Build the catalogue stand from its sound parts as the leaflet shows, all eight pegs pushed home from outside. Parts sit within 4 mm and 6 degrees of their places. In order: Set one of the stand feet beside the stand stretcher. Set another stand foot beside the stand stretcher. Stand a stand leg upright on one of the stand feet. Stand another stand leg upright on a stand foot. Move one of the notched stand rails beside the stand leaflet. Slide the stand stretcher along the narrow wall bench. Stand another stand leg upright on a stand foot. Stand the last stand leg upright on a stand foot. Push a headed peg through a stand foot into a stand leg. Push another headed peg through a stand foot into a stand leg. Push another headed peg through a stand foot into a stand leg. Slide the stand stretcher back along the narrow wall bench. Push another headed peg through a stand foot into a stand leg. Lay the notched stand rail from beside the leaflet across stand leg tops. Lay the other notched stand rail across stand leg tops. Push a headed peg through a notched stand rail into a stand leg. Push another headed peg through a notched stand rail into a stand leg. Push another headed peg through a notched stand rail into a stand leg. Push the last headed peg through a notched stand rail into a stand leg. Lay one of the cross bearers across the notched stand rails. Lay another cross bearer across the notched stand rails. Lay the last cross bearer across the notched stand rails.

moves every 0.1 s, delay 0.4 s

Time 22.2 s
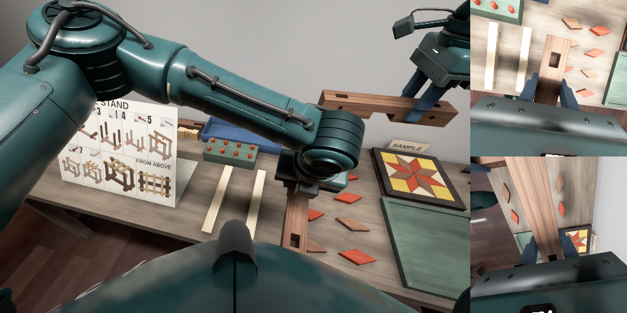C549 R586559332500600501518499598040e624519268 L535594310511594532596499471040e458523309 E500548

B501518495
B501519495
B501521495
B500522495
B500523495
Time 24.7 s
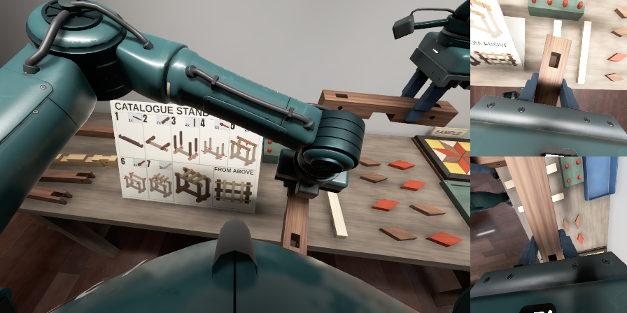C549 R586559332500600500518500598040e625519268 L535594310511594532596499471040e460523309 E500548

B502541490
B502541490
B502541490
B501540490
B501541490
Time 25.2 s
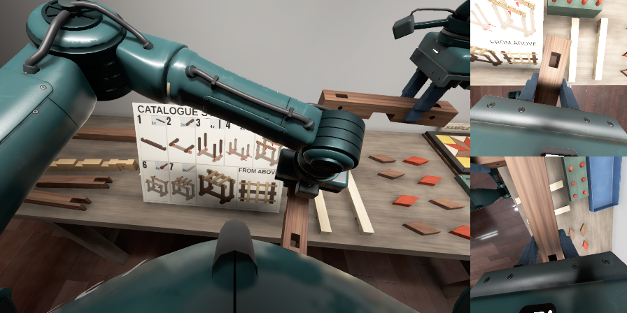C549 R586559332500600501518499598040e625519268 L535594310511594532596499471040e460523309 E500548

B502541490
B502541490
B502541490
B502541490
B502541490
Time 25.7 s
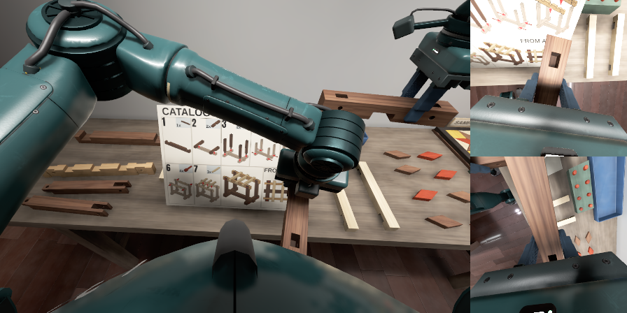C549 R586559332500600501518499598040e625519269 L535594310511594532596499471040e460523309 E500548

B502540491
B502539491
B502539491
B501539490
B501538490
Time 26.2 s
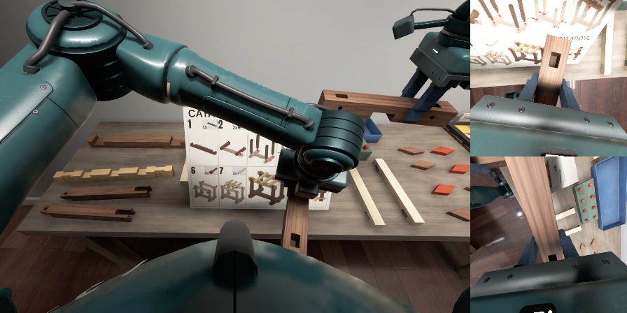C549 R586559332500600501518499598040e625519268 L535594310511594532596499471040e460523309 E500548

B502537491
B502537491
B502537491
B501536491
B501535492
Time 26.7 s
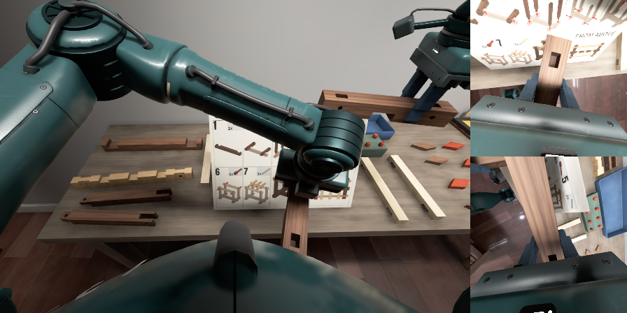C549 R586559332500600501518499598040e625519269 L535594310511594532596499471040e460523309 E500548

B501534492
B502533492
B502532492
B501532492
B501531493
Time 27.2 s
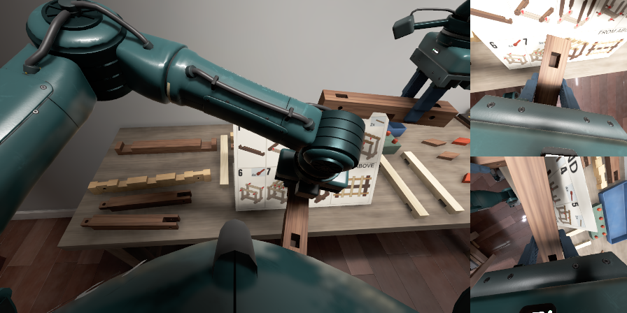C549 R586559332500600501518499598040e625519268 L535594310511594532596499471040e459523309 E500548

B501529493
B501528493
B501527493
B501526494
B501525494
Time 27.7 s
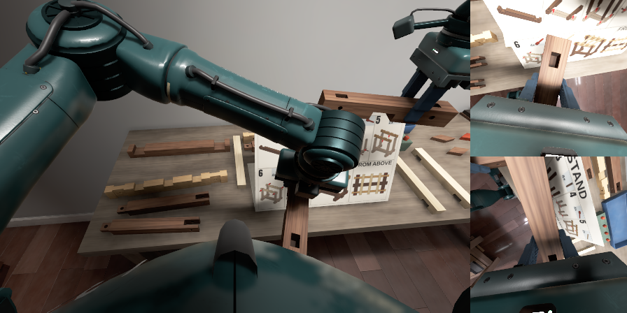C549 R586559332500600501518500598040e623519268 L535594310511594532596499471040e458523309 E500548

B501523494
B501522495
B501521495
B501520495
B501518496
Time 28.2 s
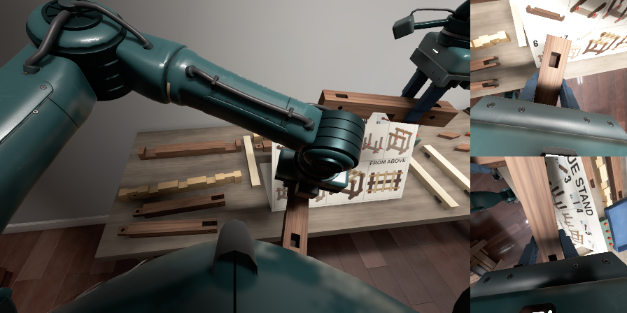C549 R586559332500600501518500598040e624519268 L535594310511594532596499471040e459523309 E500548

B501516496
B501515496
B500513497
B500512497
B500511497
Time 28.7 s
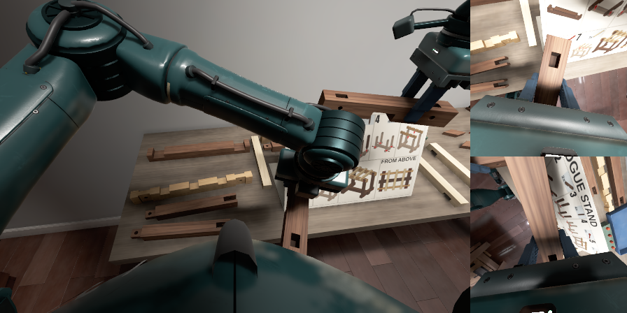C549 R586559332500600501518499598040e624519268 L535594310511594532596499471040e459523309 E500548

B501510498
B500508499
B500506499
B500504498
B500503499
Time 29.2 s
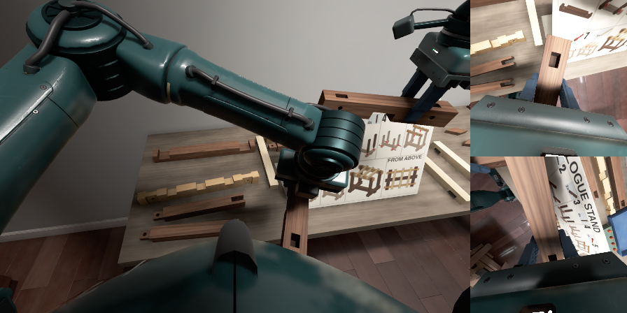C549 R586559332500600501518499598040e624519268 L535594310511594532596499471040e458523309 E500548

hold
hold
B500501499
B501502499
B501503499
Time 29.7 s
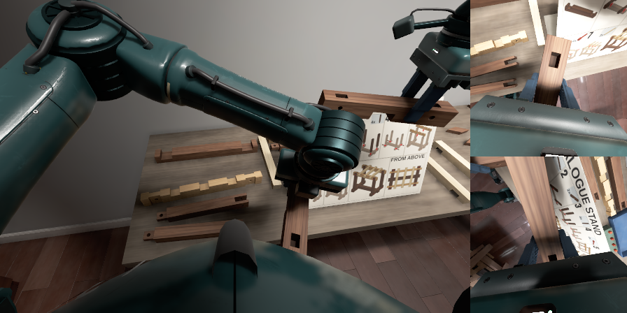C549 R586559332500600500518500598040e623519268 L535594310511594532596499471040e458523309 E500548

B500504499
B500505499
B500505499
B500506499
B500507498
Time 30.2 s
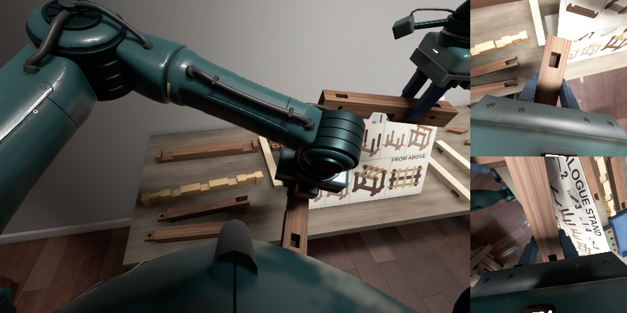C549 R586559332500600500518500598040e623519268 L535594310511594532596499471040e458523309 E500548

B500508498
B500508498
B501509498
B501510498
B500510498
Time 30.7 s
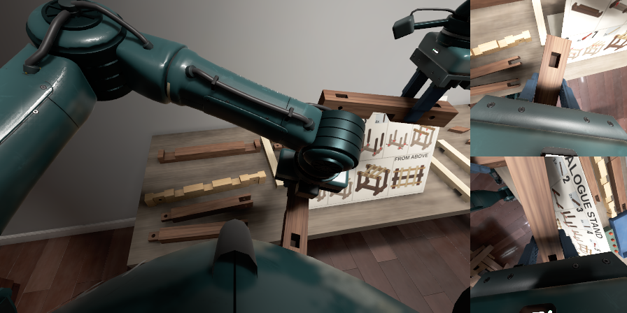C549 R586559332500600500518500598040e624519268 L535594310511594532596499471040e458523309 E500548

B500510497
B500510497
B501510497
B501511498
B500511498
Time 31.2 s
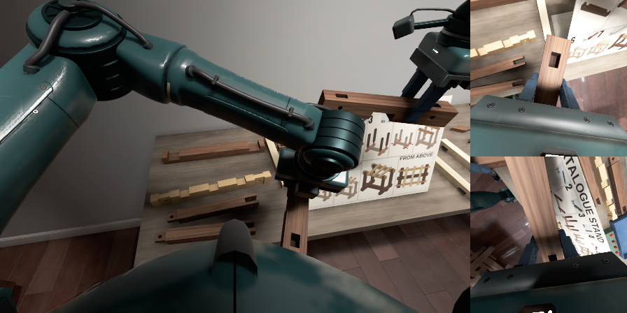C549 R586559332500600500518500598040e624519268 L535594310511594532596499471040e458523309 E500548

B500511498
B500510497
B501510497
B501510497
B500510498
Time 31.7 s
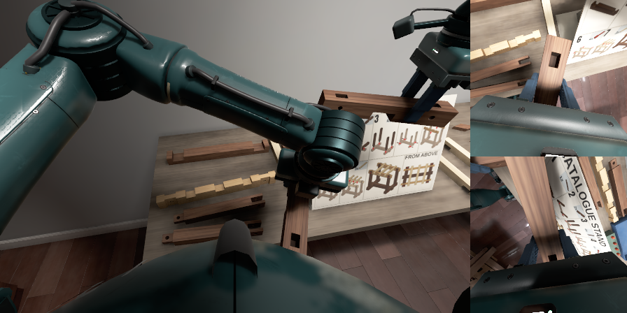C549 R586559332500600500518500598040e624519268 L535594310511594532596499471040e458523309 E500548

B500509498
B500508498
B500508498
B500508498
B501507498
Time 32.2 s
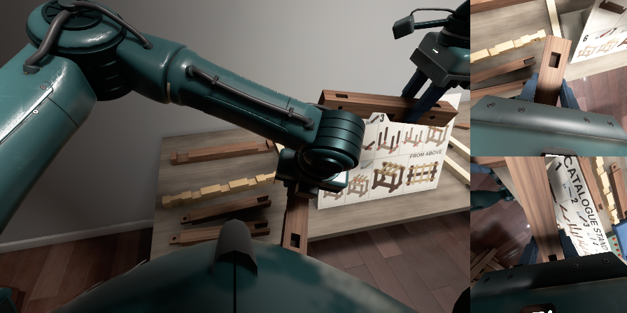C549 R586559332500600500518500598040e624519268 L535594310511594532596499471040e458523309 E500548

B501506499
B500505499
B500504499
B500503499
B500502499
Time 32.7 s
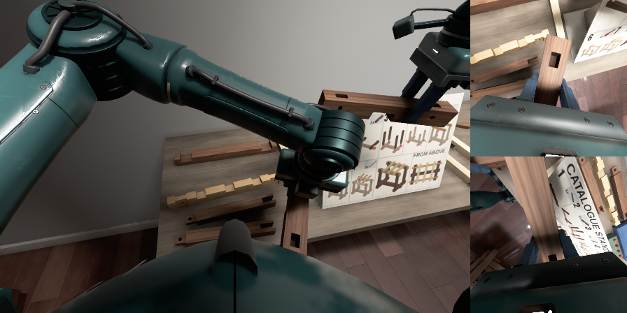C549 R586559332500600501518499598040e624519268 L535594310511594532596499471040e458523309 E500548

hold
hold
hold
hold
hold
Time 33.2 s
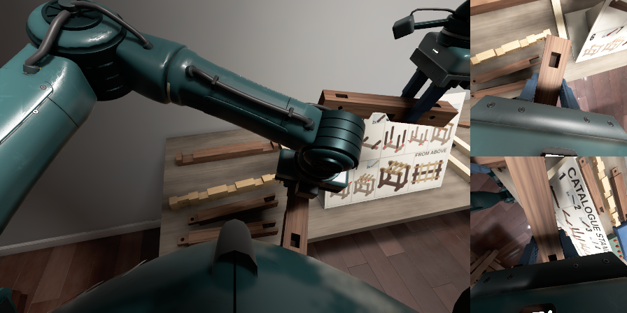C549 R586559332500600500518500598040e623519268 L535594310511594532596499471040e458523309 E500548

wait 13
L495500504500499500500
L490502509499498499500
L481504517499497498500
L473505524499495498500
L466506529499494498500
L461508532498493498500
L460509533498493498500e460506500
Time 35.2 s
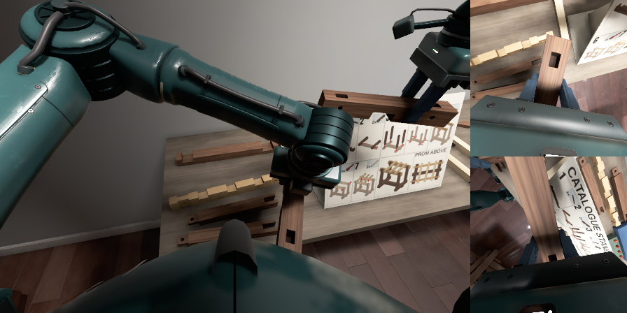C549 R586559332500600501518500598040e623519268 L532595312511594532596497473040e455523309 E500548

L460510533498493498500e461503497
L460510533498493498500
L459510533498493499500
L459510534499494499500
L459510535499494499500
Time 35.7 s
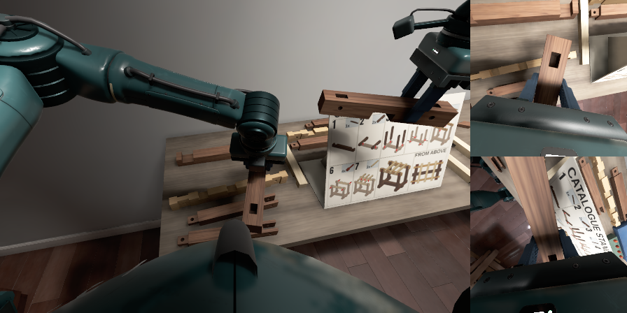C549 R586560332500600501518499598040e623519268 L512600329511594531599493485040e435527311 E500548

L458510536498493499500e476507493
L459510535498493499500e479507493
L460510534499493500500e484506494
L461511534499493500500
L463514533498493500500
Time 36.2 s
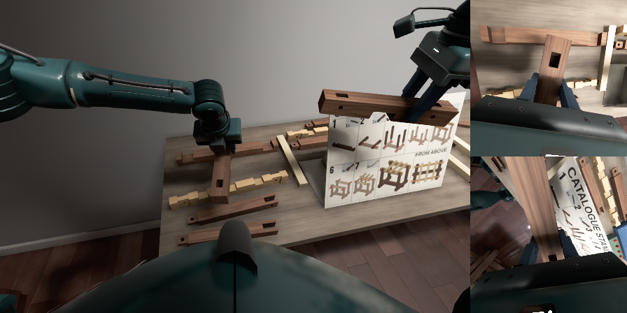C549 R586559332500600501518499598040e623519268 L490605348510595529599490498040e417531308 E500548

L463516533498494501500
L465519531499494501500
L469521528500494501500
L476521522500495501500
L484519516500497500500
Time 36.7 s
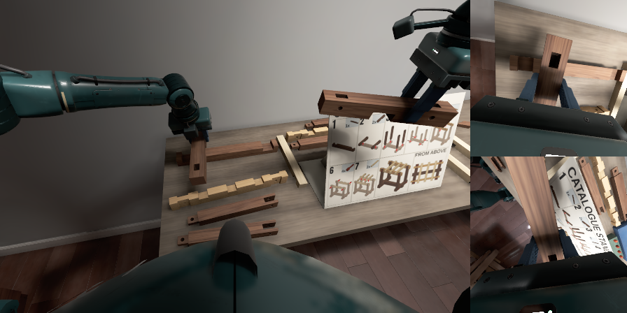C549 R586559332500600501518500598040e623519268 L468613367507596527599490511040e410536305 E500548

L491515508
L496511503e504505502
L500506501e504500502
L501503500
hold
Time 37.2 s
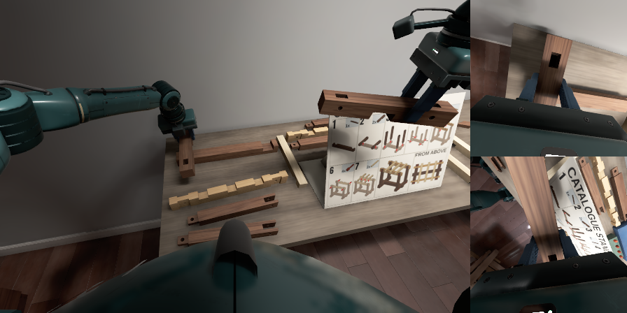C549 R586559332500600501518500598040e623519268 L454624379504596527598491519040e412545306 E500548

L500501499
hold
hold
hold
L499501499496500499500
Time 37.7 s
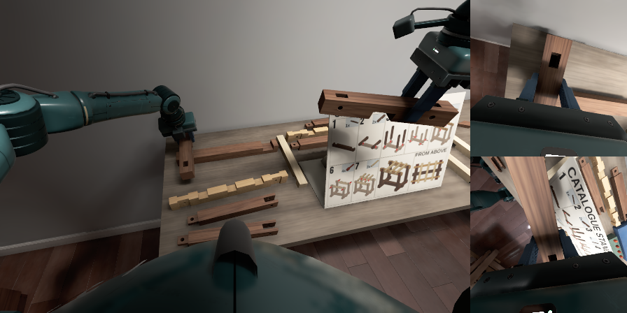C549 R586559332500600500518500598040e623518268 L454627380504596527598491519040e413546306 E500548

L499503499492500499500
L500505499
L500505499
L497503499
L496501499
L497501499499500502500
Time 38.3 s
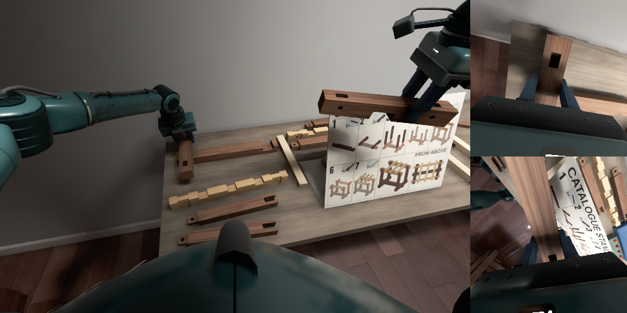C549 R586559332500600501518499598040e623519268 L454628379504598521598491519040e415548307 E500548

L499502500499500504500
L500504500499500506500
L500505500499500506500
L501506500
L501507499499501501500
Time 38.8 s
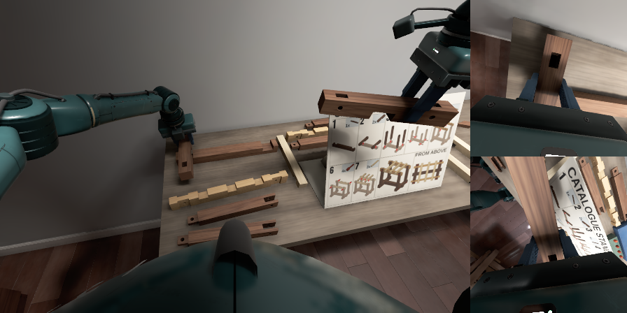C549 R586559332500600500518500598040e623519268 L453630379504598520598492520040e416549307 E500548

L501505498
L501501498
L501500497
L501499497
L501499498502499500500
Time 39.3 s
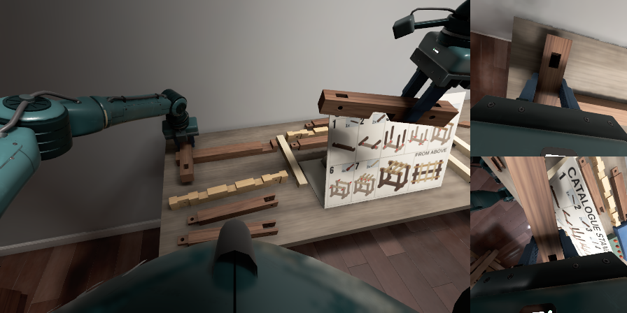C549 R586559332500600500518500598040e623518268 L453633379496598519598500520040e421550308 E500548

L501499499504500501500
L501499500505500501500
L501500500505500501500
L500504500503500500500
L500508500
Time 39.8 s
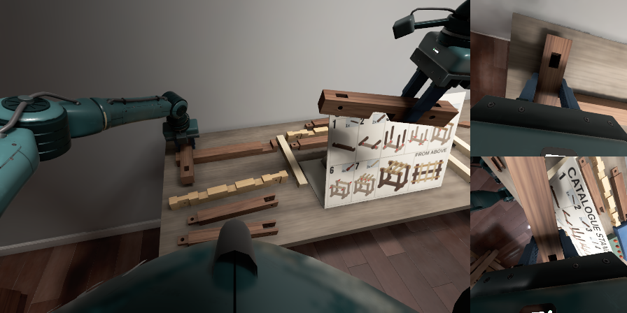C549 R586559332500600500518500598040e623518268 L454634378496598520598500520040e419550308 E500548

L500508501
L500505501
hold
hold
L500501500500500500500
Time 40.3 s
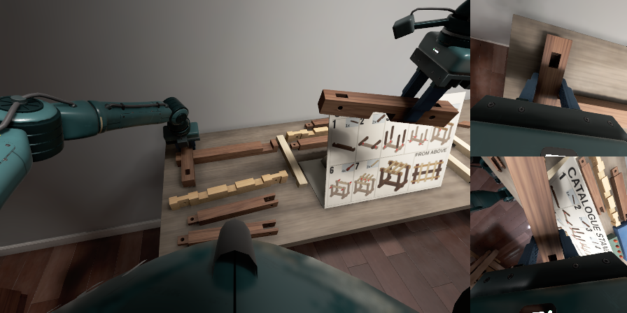C549 R586559332500600500518500598040e623518268 L454636378495596526598500519040e418550307 E500548

hold
hold
L500501500500500500511
hold
hold
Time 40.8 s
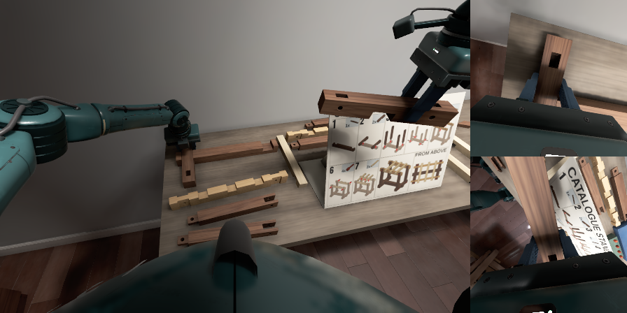C549 R586559332500600501518499598040e623519268 L454637378495596527598500519040e418551308 E500548

hold
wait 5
L500497499
L500492498e497491500
L500485495
L500478493
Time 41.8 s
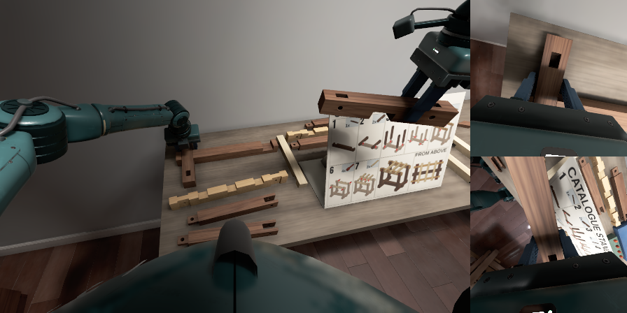C549 R586559332500600500518500598040e623519268 L454637378495596527598500519051e418551308 E500548

L497470489
L493463487
Re500500500 L488458483499500500500e474472489
L483457480e471472485
L478458477498500499500e469474481
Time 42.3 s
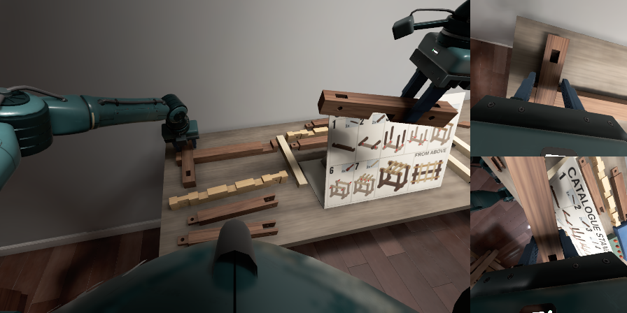C549 R586560332500600500518500598040e623519268 L454631376495596527598500519051e415547307 E500548

L475459475
L473460474
L472460474498500500500
L471461473
L470462472498499500500
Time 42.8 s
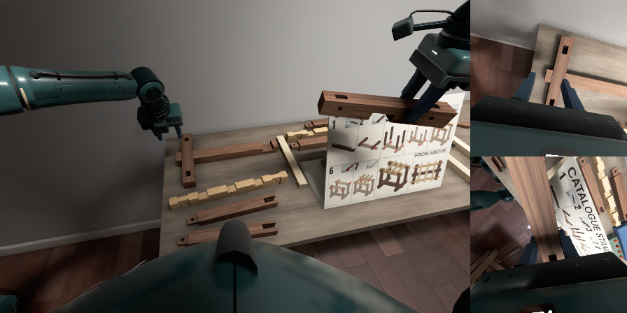C549 R586560332500600500518500598040e623519268 L446610367495596526598500519051e400533300 E500548

L470462472e475488466
L469461472499500500500
L470462472
L471462473
L474466475
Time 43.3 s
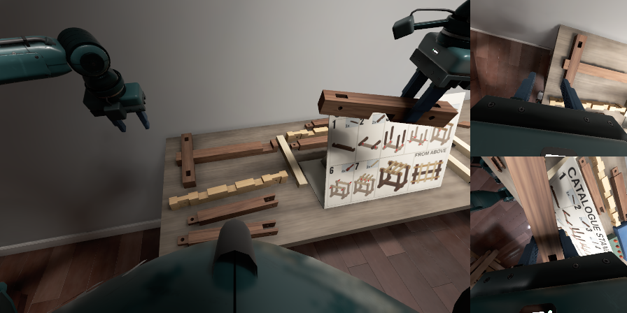C549 R586560332500600500518500598040e623519268 L430586351496597524598499520051e383525284 E500548

L478471479500500501500
L484479485
L491487491
L496494496
hold
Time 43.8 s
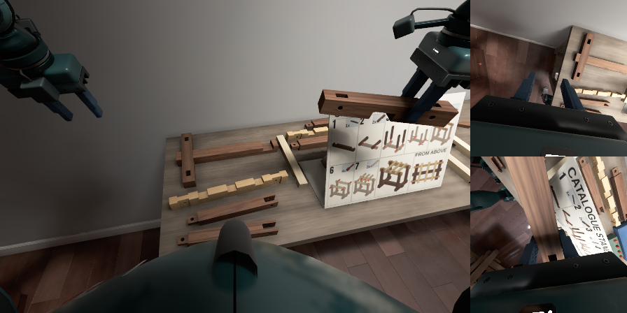C549 R586559332500600500518500598040e623519268 L414566337496597524598499520051e372522266 E500548

hold
hold
B500502501
B500504503
B500504503
hold
